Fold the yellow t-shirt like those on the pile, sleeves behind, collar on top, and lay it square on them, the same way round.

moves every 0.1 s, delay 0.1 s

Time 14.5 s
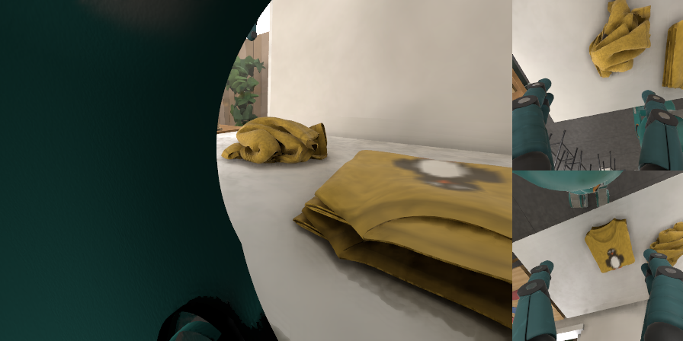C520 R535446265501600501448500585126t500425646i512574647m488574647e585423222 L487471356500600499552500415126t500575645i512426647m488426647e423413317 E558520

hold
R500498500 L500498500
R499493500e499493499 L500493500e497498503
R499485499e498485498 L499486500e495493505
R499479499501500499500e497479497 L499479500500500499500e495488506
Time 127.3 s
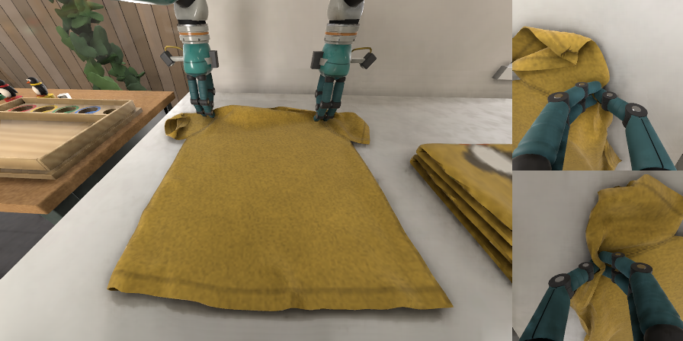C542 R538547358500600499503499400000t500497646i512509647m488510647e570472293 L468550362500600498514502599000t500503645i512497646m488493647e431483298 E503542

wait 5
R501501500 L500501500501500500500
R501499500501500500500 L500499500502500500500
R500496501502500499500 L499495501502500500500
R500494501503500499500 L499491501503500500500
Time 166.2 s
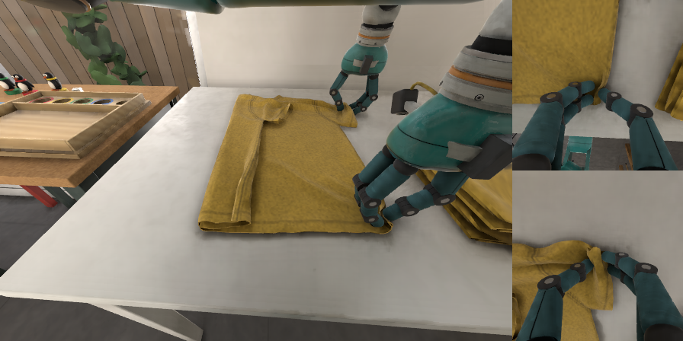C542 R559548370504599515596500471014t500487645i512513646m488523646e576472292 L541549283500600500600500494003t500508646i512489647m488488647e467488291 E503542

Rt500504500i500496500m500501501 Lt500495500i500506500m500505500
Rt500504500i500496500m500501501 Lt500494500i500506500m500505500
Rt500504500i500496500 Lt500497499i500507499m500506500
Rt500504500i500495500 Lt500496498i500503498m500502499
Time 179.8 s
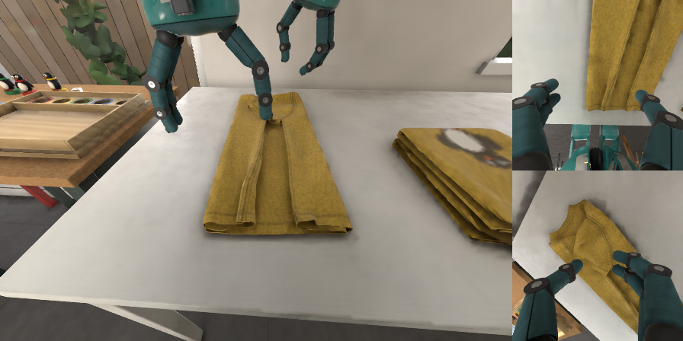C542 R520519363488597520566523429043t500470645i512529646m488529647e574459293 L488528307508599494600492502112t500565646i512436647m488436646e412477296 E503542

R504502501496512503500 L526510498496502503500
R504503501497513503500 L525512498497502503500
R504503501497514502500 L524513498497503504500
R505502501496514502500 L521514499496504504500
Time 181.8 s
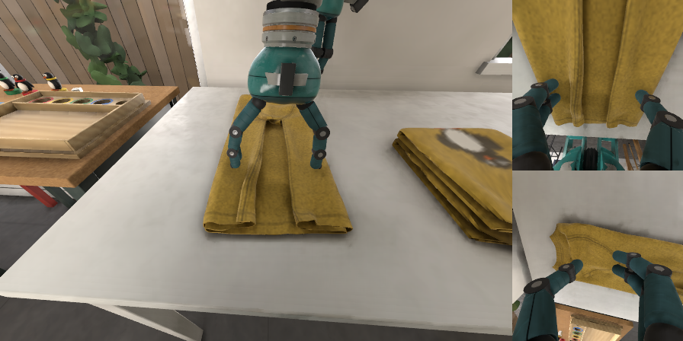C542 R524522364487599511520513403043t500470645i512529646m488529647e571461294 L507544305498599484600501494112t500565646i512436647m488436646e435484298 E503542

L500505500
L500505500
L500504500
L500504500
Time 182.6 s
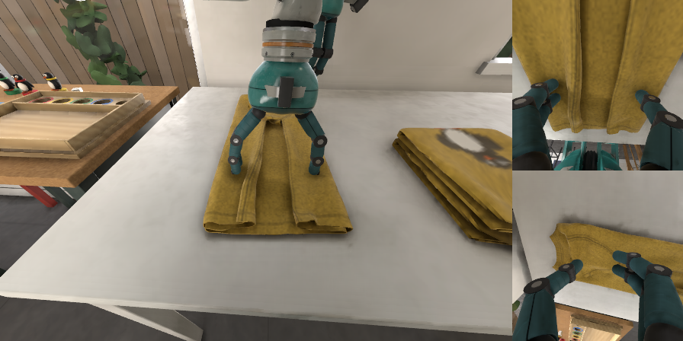C542 R524522364487599511520513403043t500470645i512529646m488529647e571461294 L507548305498599483600501494112t500565646i512436647m488436646e435486298 E503542

L500505500
L500500500
hold
hold
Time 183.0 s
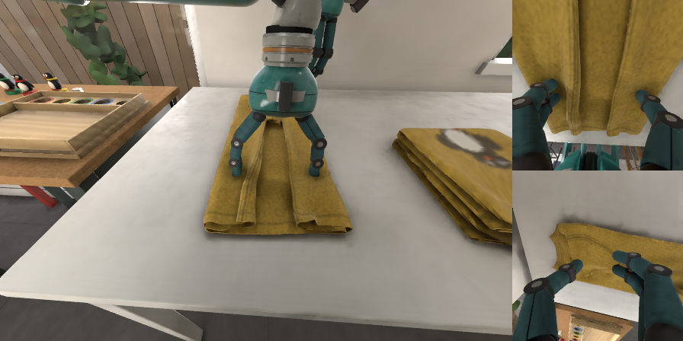C542 R524523364487599511520513403043t500470645i512529646m488529647e571461294 L507549305498599484600501494112t500565646i512435646m488436646e435486298 E503542

Li500501500
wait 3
Li500501501
hold
L500501498
L499501495
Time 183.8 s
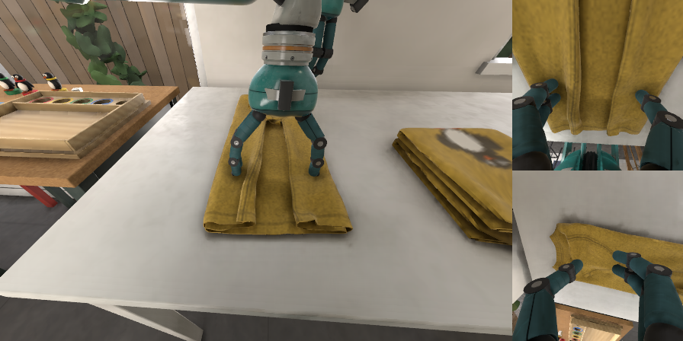C542 R524522364487599511520513403043t500470645i512529646m488529647e571461294 L507549305498599484600501494112t500565646i512436647m488436646e435486298 E503542

L499501492t500500499
L499502489
L499502487i500501500
L499501486
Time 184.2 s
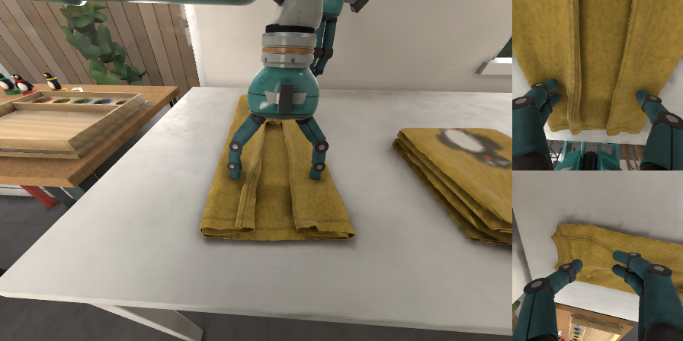C542 R524522364487599511520513403043t500470645i512529646m488529647e571461294 L506549302498599484600501494112t500566645i512436647m488436646e434487297 E503542

L500501485t500500501
L500501485t500499501
L500501486
L499501487
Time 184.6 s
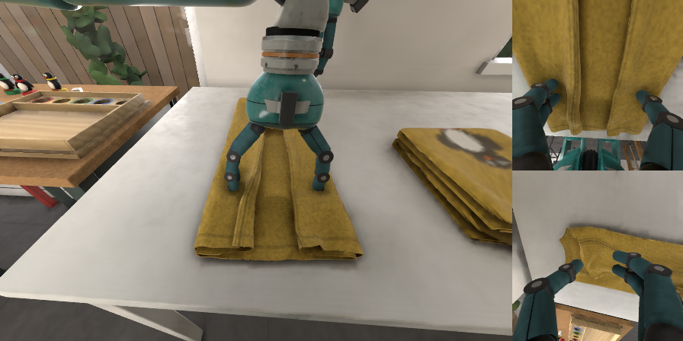C542 R524522364487599510520513403043t500470645i512529646m488529647e571461294 L506549296498599484600501494112t500566645i512436647m488436646e433488297 E503542

L499501491
hold
hold
hold
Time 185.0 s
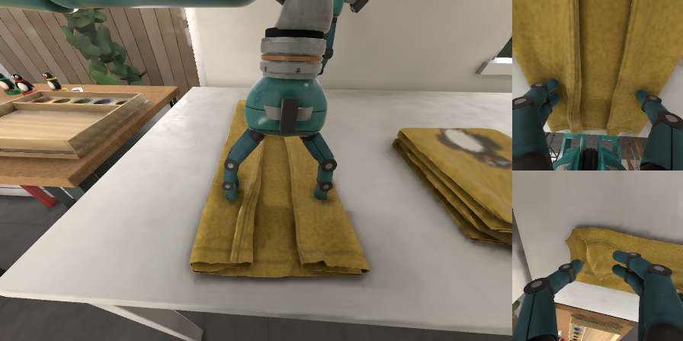C542 R524522364487599510520513403043t500470645i512529646m488529647e571461294 L506549293498599484600501494112t500566645i512436647m488436646e432488297 E503542

Lt500499501
L500501498
L500501494i500501500
L499502490
L499501487
L499501485
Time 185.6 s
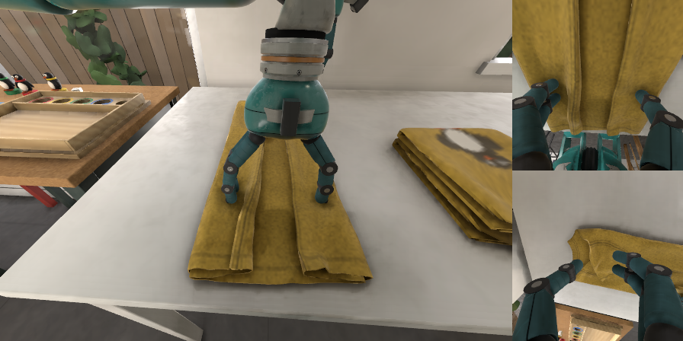C542 R524522364487599511520513403043t500470645i512529646m488529647e571461294 L506549290498599484600501494112t500565646i512436647m488436646e432489296 E503542

L499502484t500499500
L499501483
L499501483
L499501483
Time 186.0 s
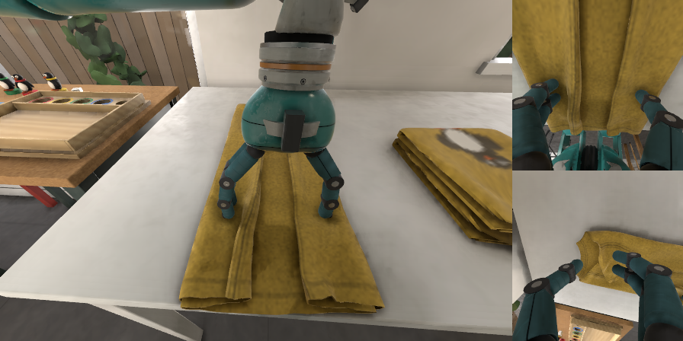C542 R524522364487599510520513403043t500470645i512529646m488529647e571461294 L505548283498599484600501494112t500565646i512436647m488436646e431490296 E503542

L499501484t500499500
L499501485
L500501486i500500501
L500501489i500500501
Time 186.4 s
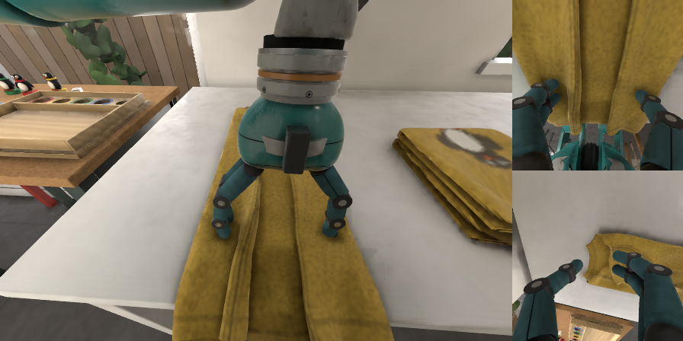C542 R524522364487599511520513403043t500470645i512529646m488529647e571461294 L505548277498599484600501494111t500565646i512436647m488436646e432491295 E503542

Li500500501
L500501498i500501500
hold
hold
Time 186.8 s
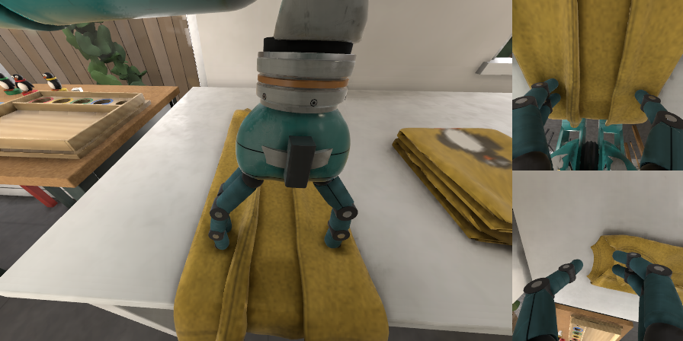C542 R524522364487599511520513403043t500470645i512529646m488529647e571461294 L505548275498599484600501494111t500565646i512436647m488436646e432491295 E503542

Lt500500499
hold
Li500501500
Lt500500501
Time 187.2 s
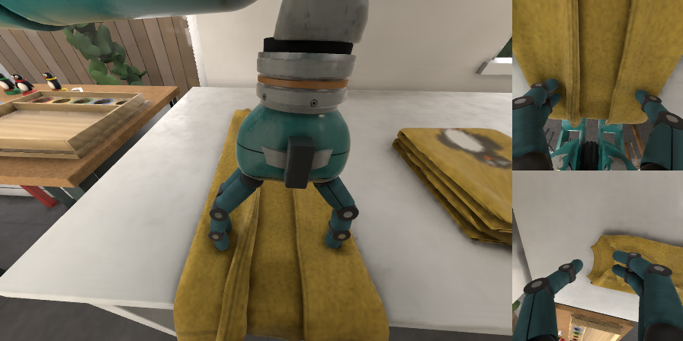C542 R524522364487599511520513403043t500470645i512529646m488529647e571461294 L505548275498599484600501494112t500565645i512436647m488436646e432492295 E503542

hold
Lt500500501i500501500
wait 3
L500493500
R500501500 L500484501499499501500
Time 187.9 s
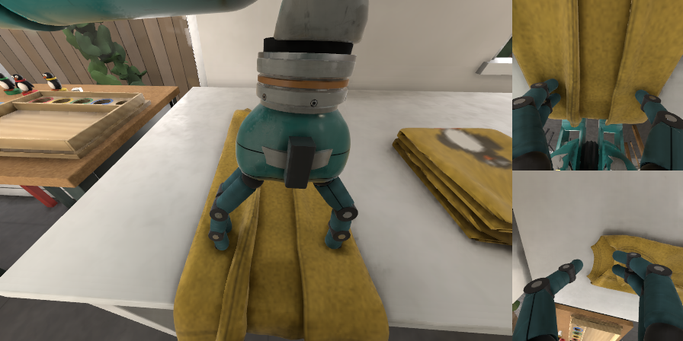C542 R524522364487599510520513403043t500470645i512529646m488529647e571461294 L505547275498599483600501494112t500565646i512436646m488436646e432491295 E503542

R500502500500501500500 L500474504500497501500
R500504500 L498469508500495500500t500496500i500505500m500505500
R500504500499502500500 L493470515501491499500t500488500i500512500m500513500
R500503500498503500500 L488476523503488499500i500512500
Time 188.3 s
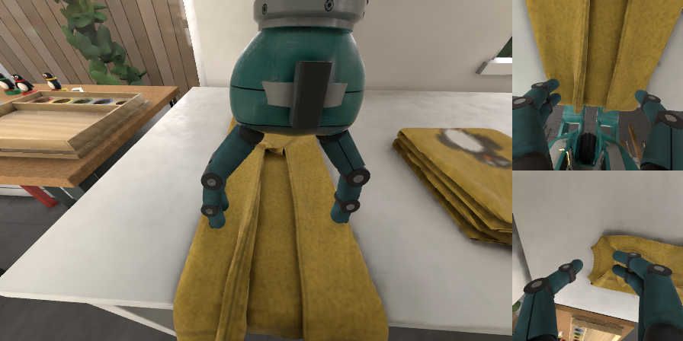C542 R524524364487599510518513402043t500470645i512529646m488529647e570462294 L503535278499599484600501502103t500561646i512441647m488441646e430485298 E503542

R500502500498504500500 L485481529503488499500t500491500i500512500m500512500
R501501500499504500500 L483484531502489499500t500495500i500512500m500512500
R501501500499503500500 L483487532503489499500t500496500i500512500m500513500
R500501500499502500500 L483489532503489499500t500494500i500512500m500512500
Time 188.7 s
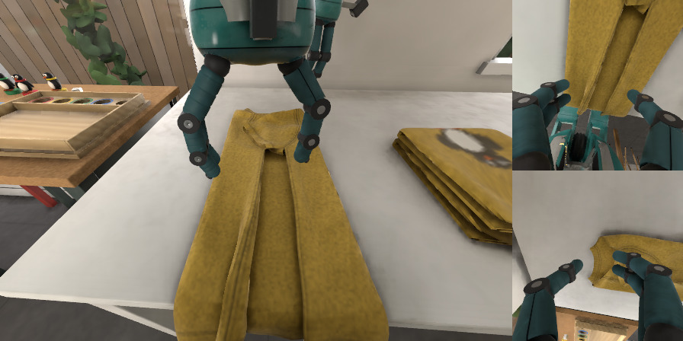C542 R524524364488599509513510401043t500470645i512529646m488529647e569462294 L497528292503599488598499520079t500552646i512456646m488456646e420479298 E503542

R500501500499503500500 L484491533503489499500t500492500i500512500m500512500
R500501501499503500500 L485493534503489499500t500491500i500512500m500511500
R500502501499503499500 L487496534502487499500t500491500i500505500m500505500
R500503500499503499500 L489498533502485499500t500491500i500505500m500505500
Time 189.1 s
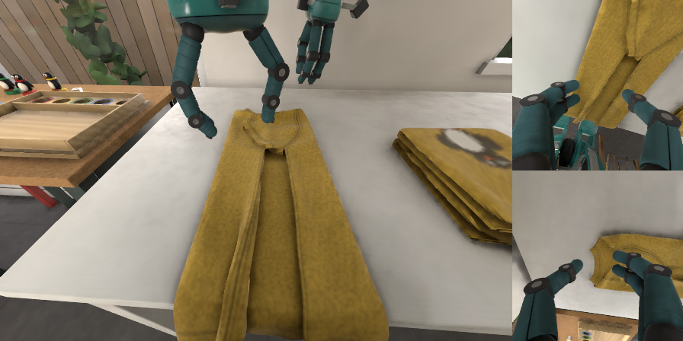C542 R524525364488599508509509401043t500470645i512529646m488529647e568462294 L490525307506600492593497537057t500542646i512468647m488468646e414476296 E503542

R500502500499503500500 L491500530502484499500t500488500
R500502500 L493500528501484499500t500498500i500504500m500503500
R500502500500502500500 L494500528501484499500t500490498i500510498m500510498
R500503500499503500500 L495500527501483500500t500498500i500501500m500501500
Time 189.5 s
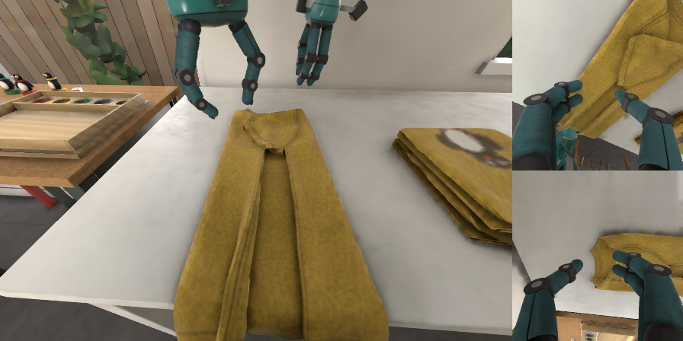C542 R524526364489599507505508400043t500470645i512529646m488529647e567463294 L487525319509599496581495558045t500534646i512472646m488472646e412475296 E503542

R500503500 L496501527500483500500t500489498i500505499m500506499
R500503499499502499500 L496501527500484499500t500499501i500496501m500496501
R500502499500502499500 L497500527501484499500
R499502500500502500500 L498500527501483499500t500503501
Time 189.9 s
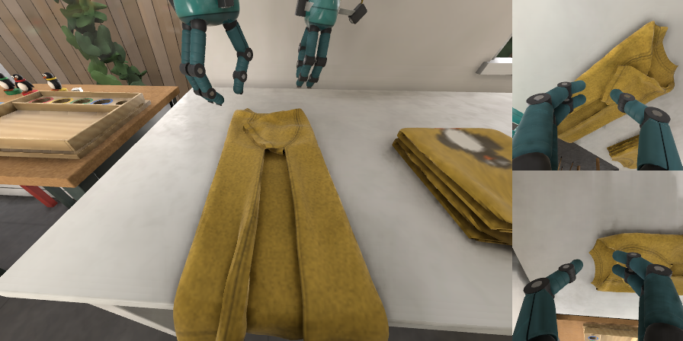C542 R524527364490599506502507400043t500470645i512529646m488529647e566463294 L486526331510599498564495576038t500528645i512473646m488473646e414475297 E503542

R500503500499502500500 L499501527501483499500
R499504500499502500500 L500502527501484500500
R500504500499502500500 L501502527501484500500i500499500m500499500
R500505500499502499500 L502503528501483500500
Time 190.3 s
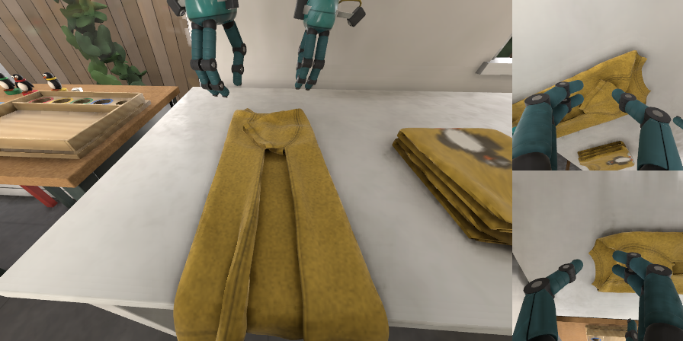C542 R524528364490599506499505400043t500470645i512529646m488529647e565464295 L486526343511599501543494590041t500530646i512472647m488472647e419474298 E503542

R500506500499502499500 L503507530500483500500
R499507500499502499500 L504511531499483500500
R500509500 L505515532499484500500
R500510500500502499500 L506518530499485500500
